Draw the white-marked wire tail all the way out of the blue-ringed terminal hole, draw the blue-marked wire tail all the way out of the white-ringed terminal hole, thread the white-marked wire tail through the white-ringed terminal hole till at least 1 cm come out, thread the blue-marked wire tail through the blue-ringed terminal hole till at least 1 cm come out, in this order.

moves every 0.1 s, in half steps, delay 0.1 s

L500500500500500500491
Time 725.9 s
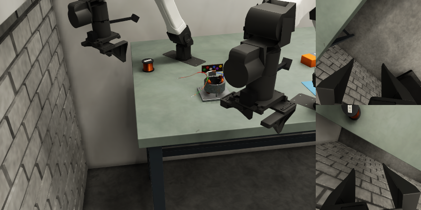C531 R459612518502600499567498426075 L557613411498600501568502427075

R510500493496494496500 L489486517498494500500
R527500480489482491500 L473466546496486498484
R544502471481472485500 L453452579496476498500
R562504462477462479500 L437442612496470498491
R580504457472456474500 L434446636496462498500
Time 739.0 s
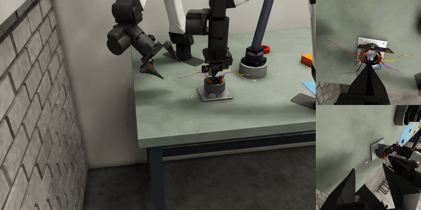C531 R507616502568567472573433516075 L539620492499600502600501508001

L527480484496502500500
L542474494496500498500
L554470495496500496500
L558472497
L556478495
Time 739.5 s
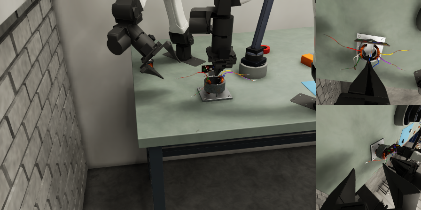C531 R507616502568567472573433516075 L542617491498600502600502507001

L548486497
hold
L530496496496500494512
hold
hold
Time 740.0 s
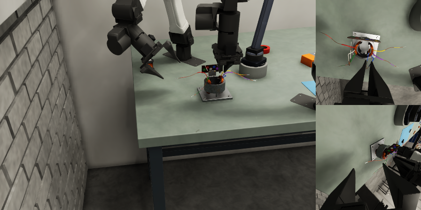C531 R507616502568567472573433516075 L546616491499600501600501507013

L522496497
L514484497498500500500
L504462500498500504500
L490456503
L470466508498500500500
L451478513496500498500
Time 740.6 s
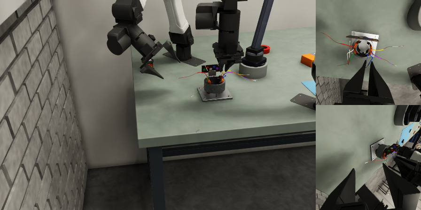C531 R507616502568567472573433516075 L543611491496600502600504507013

L445500517496500492500
L453520517
L463518512
L476510507
L486502505
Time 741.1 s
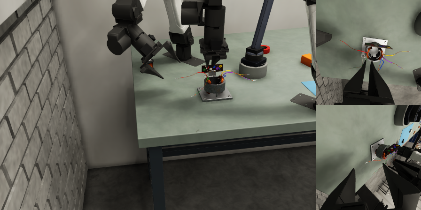C531 R507616502568567472573433516075 L535612494499600501600501506013

hold
hold
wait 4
L500516508500498496500
L499524512504498496500
L499532514
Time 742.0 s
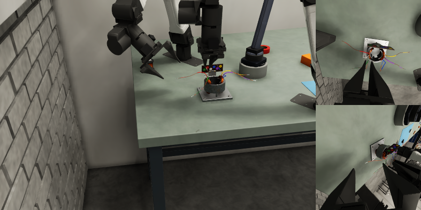C531 R507616502568567472573433516075 L534612494499600502600501506013

L501538514
L499540514504498494500
L497534516
hold
L495524514
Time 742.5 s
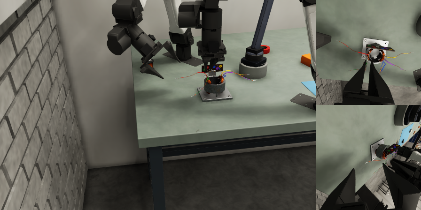C531 R507616502568567472573433516075 L534614495500600502600500507013

hold
hold
L499522512504500496487
hold
hold
hold
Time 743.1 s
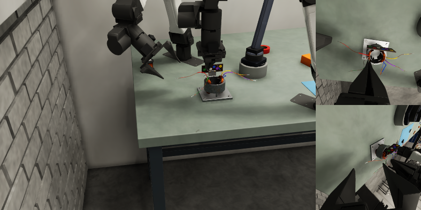C531 R507616502568567472573433516075 L534615495500600502600500507001

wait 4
L503508514504498502500
L509496514506498508500
L515496515
L517494515
L515492517
L513498515
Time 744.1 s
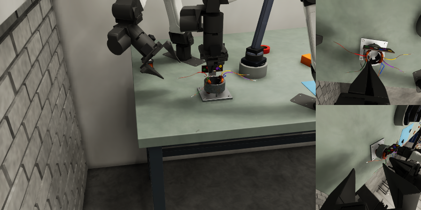C531 R507616502568567472573433516075 L537617495501600502600499507001

L511502515
L505502516
L499496516
hold
hold
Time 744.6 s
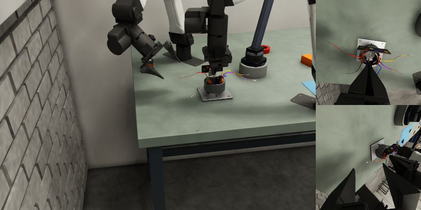C531 R507616502568567472573433516075 L539619495500600502600500507001

hold
hold
L497488514
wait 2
L497490512506496506500
L497492510506494502500
hold
L497490512
hold
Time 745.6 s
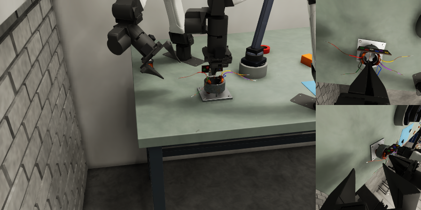C531 R507616502568567472573433516075 L539619495500600502600500508001

L499490512506496502500
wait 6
L499492512506496502500
L499492512508496500500
L499492514
hold
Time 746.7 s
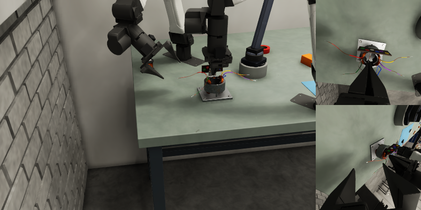C531 R507616502568567472573433516075 L539619496501600503600499510001

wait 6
L499494514
L501494518
L501494522506496500500
L501494524
L501492524508496500500
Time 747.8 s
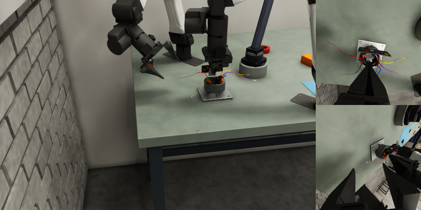C531 R507616502568567472572433516075 L539619497501600504599499511001

L501492524
L501492520508496500500
L501492520506496500500
hold
hold
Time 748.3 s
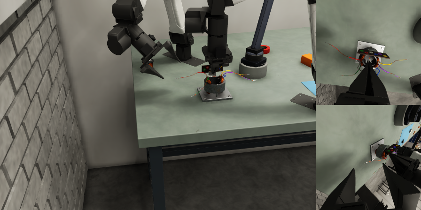C531 R507616502568567472572433516075 L539619498501600505599499512001

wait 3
L495496518
L489498523
L496500528504498496500
L500500530504498494500
L502502534
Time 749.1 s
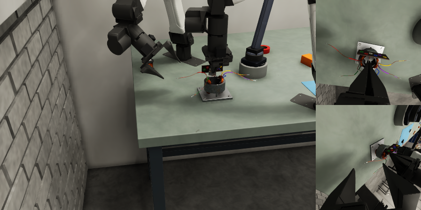C531 R507616502568567472572433516075 L539619499501600505599499513001

L502502534
L502502532
L502502528
hold
L501502518504498494512
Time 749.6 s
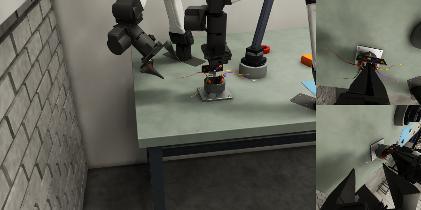C531 R507616502568567472572433516075 L539619502501600505599498513001

hold
hold
hold
L503498510502500496500
L502474504498504502500
L500448496496508508500
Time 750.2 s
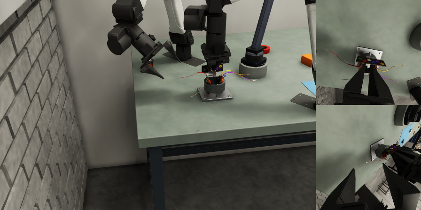C531 R507616502568567472572433516075 L539619503501600505599498513013

L499432484495510510500
L502428474495510512500
L526448458494510506500
L551472447492510498500
L559488444492508494500
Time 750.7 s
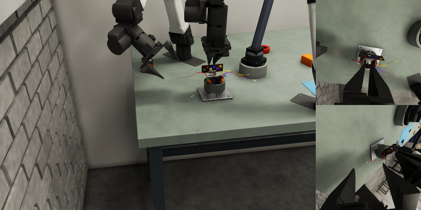C531 R507616502568567472572433516075 L539611500497600504600503510013

L561502448
L548504463
L531498476494506496500
L519494483
hold
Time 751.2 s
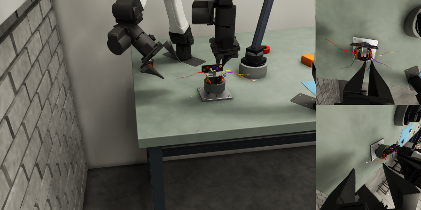C531 R507616502568567472572433516075 L544612495501600502600499507013

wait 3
L503496490496502504500
L493500490498502508500
L491518490498504506500
L491534490496504502500
L489536491
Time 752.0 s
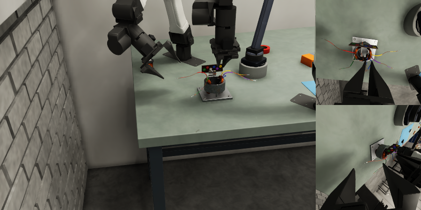C531 R507616502568567472572433516075 L545614495501600502600499506013

L487530491
L487526491
hold
L491520488496502500500
hold
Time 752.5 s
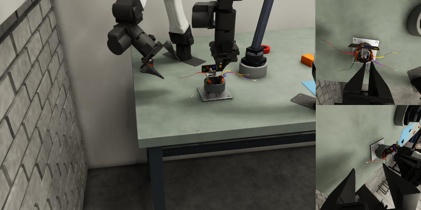C531 R507616502568567472572433516075 L544616495500600502600500506013

hold
L495518490496502498487
hold
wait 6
L481512491496502502500
L469508492498502506500
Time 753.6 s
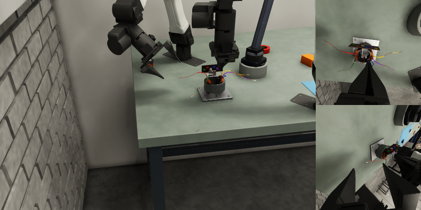C531 R507616502568567472572433516075 L544616495500600502600500506001

L463510492
L459512492
L460512494
L464512494
hold
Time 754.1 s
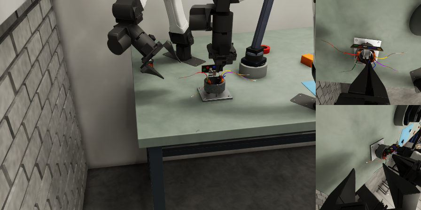C531 R507616502568567472572433516075 L542617495500600502600500505001

L470506494
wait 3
L472502496
hold
L472502496498500508500
hold
hold
L484500505502496504500
L495496512508494502500
L497494514508492500500
L495494514510490499500
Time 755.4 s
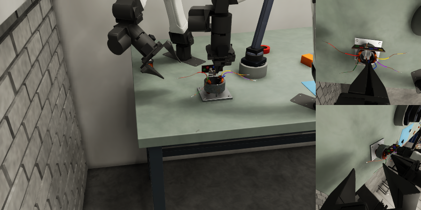C531 R507616502568567472572433516075 L541618495500600503600500506001

L495494512
hold
L494494508506494502500
hold
hold
hold
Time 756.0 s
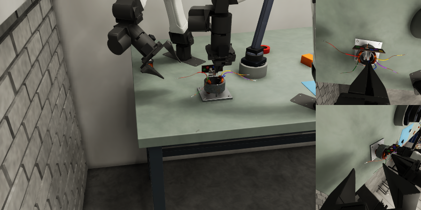C531 R507616502568567472572433516075 L541617496500600504600499508001

L496496508
hold
hold
L496496504504500502500
L498496502502504502500
L498496502502506502500
hold
L498496504
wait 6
L496498504498500504500
L496498506496498504500
L496498508496496504500
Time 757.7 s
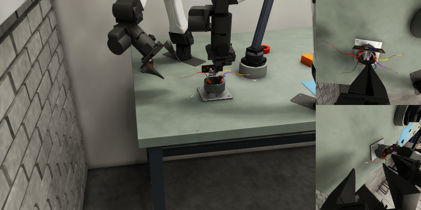C531 R507616502568567472572433516075 L541617496500600504600500507001

L495498510496494504500
L497498512
L497498512496494502500
L497498510498494502500
hold
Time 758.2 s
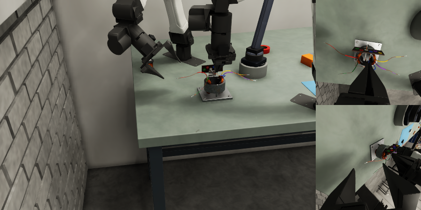C531 R507616502568567472572433516075 L542618497500600502600500509001

hold
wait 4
L492500508
L489504513
L493504516498498498500
L497504520496498496500
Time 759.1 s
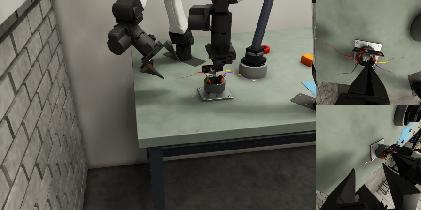C531 R507616502568567472572433516075 L542618498500600502599500510001

L497504524
L498506526
L499506522
L497506516
hold
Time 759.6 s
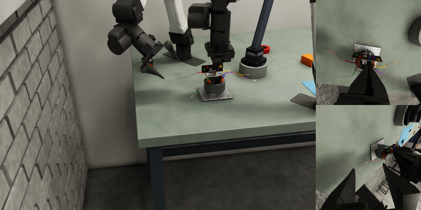C531 R507616502568567472572433516075 L541618502500600502600500510001

L496504506498498496512
hold
hold
hold
hold
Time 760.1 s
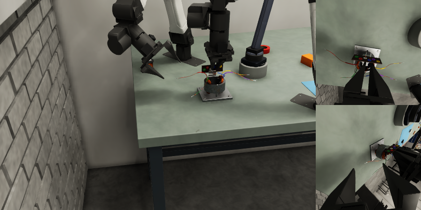C531 R507616502568567472572433516075 L541618502500600502599500510013

hold
L500474492498500502500
L499446484500500506500
L499430482
L501420484500502508540
L505418486501502510540
L509418489501502510540
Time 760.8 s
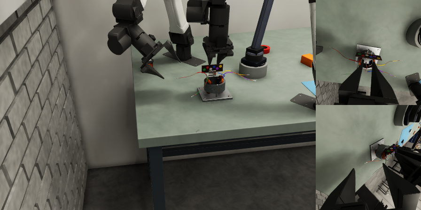C531 R507616502568567472572433516075 L540611501498600503599502511047

L514416491501502510528
L515412491501502512500
L515414491501502512500
L515422491501502510500
L515440491
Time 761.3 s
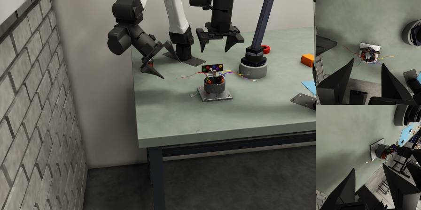C531 R507616502568567472572433516075 L540599501492600505599508511075

L514458491
L514472491498502502500
hold
L510478493
hold
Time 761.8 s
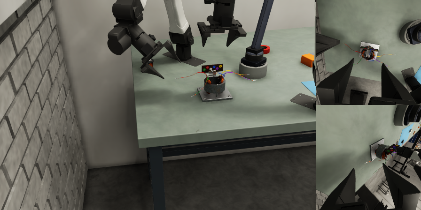C531 R507616502568567472572433516075 L541597501492600505599507511075

hold
hold
hold
hold
hold
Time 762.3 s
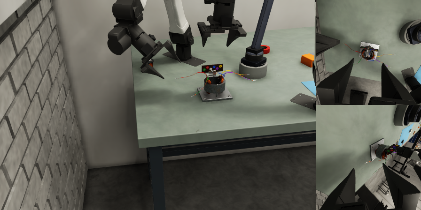C531 R507616502568567472572433516075 L541597501492600505599507511075

hold
hold
hold
hold
hold
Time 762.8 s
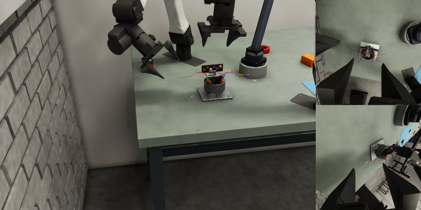C531 R507616502568567472572433516075 L541597501492600505599507511075

done
